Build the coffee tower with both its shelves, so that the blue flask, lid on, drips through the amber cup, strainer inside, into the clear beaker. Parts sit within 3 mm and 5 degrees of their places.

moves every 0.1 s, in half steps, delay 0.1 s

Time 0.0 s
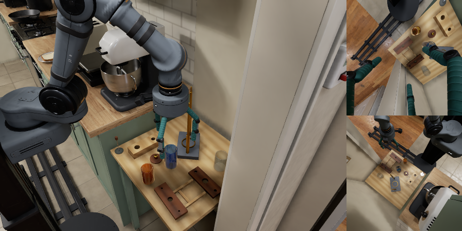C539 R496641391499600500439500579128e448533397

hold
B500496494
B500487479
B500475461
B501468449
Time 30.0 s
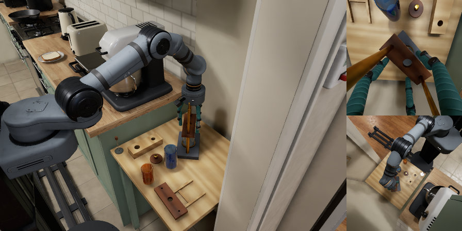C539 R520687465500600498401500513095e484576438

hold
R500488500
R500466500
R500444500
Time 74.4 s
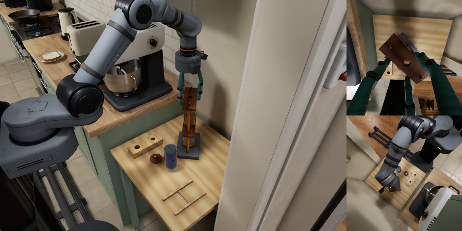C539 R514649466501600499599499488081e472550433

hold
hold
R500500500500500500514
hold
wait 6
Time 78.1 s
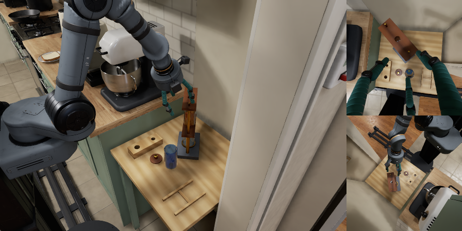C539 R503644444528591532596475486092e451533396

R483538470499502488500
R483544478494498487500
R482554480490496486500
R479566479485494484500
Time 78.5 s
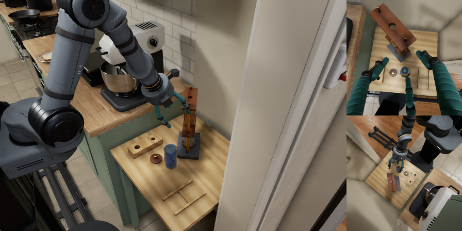C539 R500652438536589529593466487092e450536394

R479576479479490479500
R482580480477488478500
R485578484476486480500e503564574
R492570486477488484500e500566565
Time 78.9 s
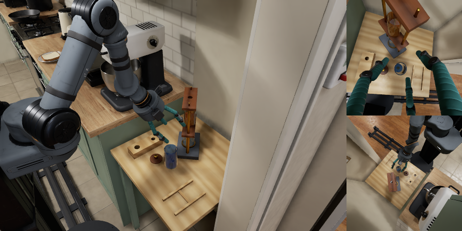C539 R495670434549585518587450503092e452549410

R496562487479490485500
R501548489485492490500
R502538493490494493500
R501520498494498495500
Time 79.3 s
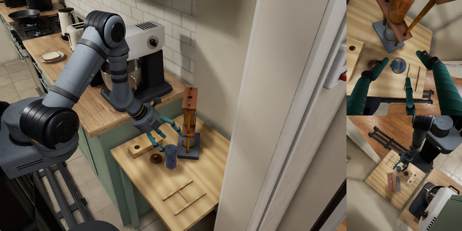C539 R495681431555583511581444515092e453561420

hold
hold
hold
R504514501
R509528502
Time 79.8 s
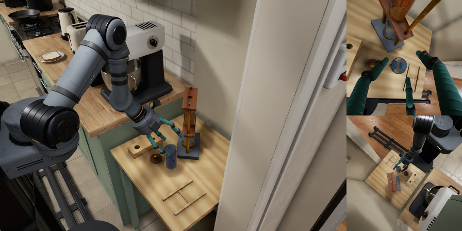C539 R495682431556582510581443515092e452562421

R513536501
R513536501501498502500
R511532503
R511528503
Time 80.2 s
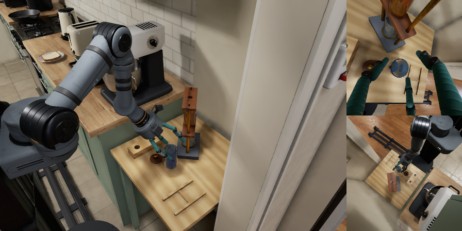C539 R498690431555583510581444516092e457570423

R509524502
R504518501
R502508499
hold
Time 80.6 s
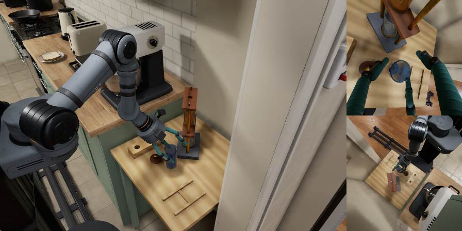C539 R499694432555583510581444516092e458574424

hold
hold
R501502502500500500467
hold
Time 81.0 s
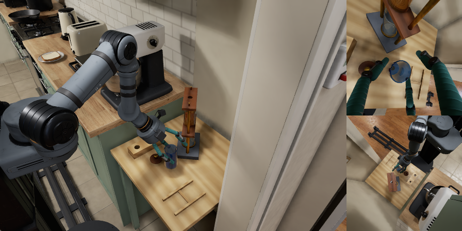C539 R499694432555583511581444516091e459574424

R501502502
hold
hold
hold
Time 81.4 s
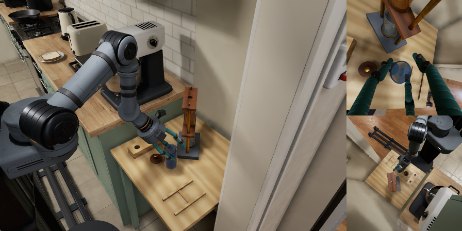C539 R500695432555583511581444516068e459574424

hold
hold
R500492500
R500482500
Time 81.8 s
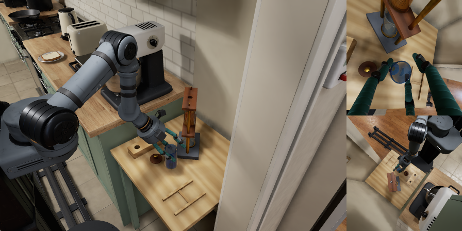C539 R500694432555583511581444516067e458574424

R500464500500496500500
R500446500501492502500
R499426498500486506500
R501412498501478510500
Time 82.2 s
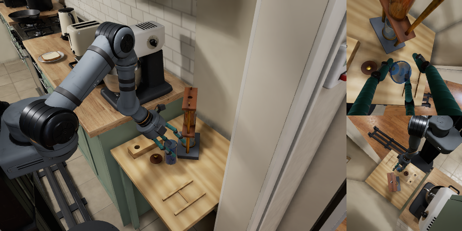C539 R499683432552584514581446521067e458562417

R504406499500470515500
R504404499501466516500
R504400501499466517500
R507396502496466516500
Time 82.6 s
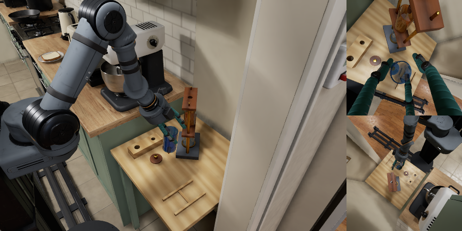C539 R500663432537590524580456540067e455542398

R510394512497470511500
R511392518496476509500
R514392527497480505500
R521396538499486502500
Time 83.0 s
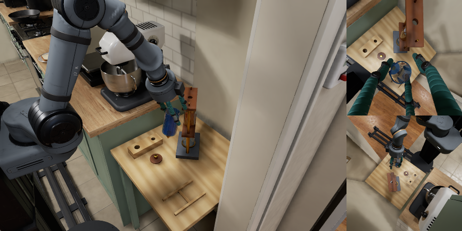C539 R501642434526593527575463555067e449534389

R525404551499490498500
R530410562503494495500
R536418573507502488500
R541428578510512483500
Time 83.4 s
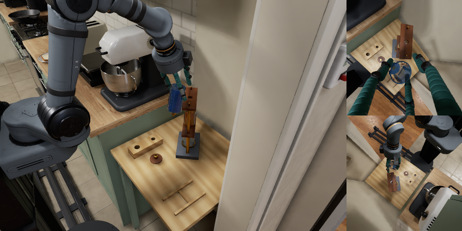C539 R508620448527591530570460558067e446530391

R542448575508522479500
R542468573508524479500
R538490566505520482500e511510547
R532510553504514486500
